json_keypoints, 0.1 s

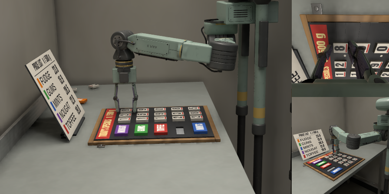R 615 204 37, 0 0 -100, -100 6 0, 49. Base. Camera 593 1933 485, -3 -97 -23, -100 4 -4
{"arm": {"points": [614.4, 203.5, 156.6, 649.3, 201.9, 36.7, 580.4, 205.9, 36.5]}, "base": [0.0, 0.0, 0.000]}

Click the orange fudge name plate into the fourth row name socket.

{"arm": {"points": [614.6, 203.0, 166.3, 649.5, 201.5, 46.5, 580.6, 205.2, 46.2]}, "base": [-0.2, 0.2, 0.000]}
